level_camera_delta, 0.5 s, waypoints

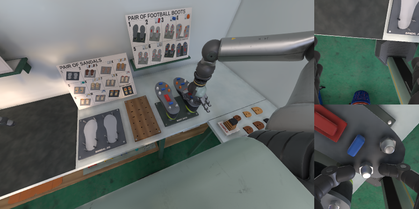R 203 533 419, -1 100 0, 87 1 -50, 29, tips 0 -24 129, 23 97 134, 0 23 131, -23 101 131. L -539 328 146, 0 100 0, 93 0 36, 126, tips 0 76 145, 23 -74 147, 0 -74 147, -23 -74 147. Base. Head -21 53. Camera 661, 0 80 60, 100 0 0

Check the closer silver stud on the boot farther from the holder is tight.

R500500500500500500490t500505500i500505495m500495500r500502498 L500500500500500500500 B500500500
